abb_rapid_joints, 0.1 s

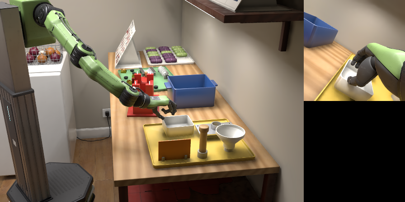R joints -21 68 28 44 82, 297 -769 82, 45 -8 -89, 82 -37 44, 34, tips 15 23 124, 24 72 125, 6 72 126, -10 40 66. Torso joints 784. Base. Camera -639 -1793 763, 58 70 -40, 77 -64 -1
MoveAbsJ [-20.8,68.2,28.2,44.1,82.1], vmax, fine, tool0;
g_MoveTo 33.6;
Set_thumb [15.2,23.0,124.0];
Set_index [23.6,71.6,125.2];
Set_middle [6.3,71.6,125.6];
Set_ring [-9.9,40.3,65.6];
Set_torso [784.1];
Set_base [0.0,0.0,0.0];

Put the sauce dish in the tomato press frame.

MoveAbsJ [-20.9,68.1,28.7,43.4,82.3], vmax, fine, tool0;
g_MoveTo 34.9;
Set_thumb [15.1,21.6,124.2];
Set_index [23.6,72.2,125.1];
Set_middle [6.3,71.2,126.0];
Set_ring [-9.9,40.4,65.3];
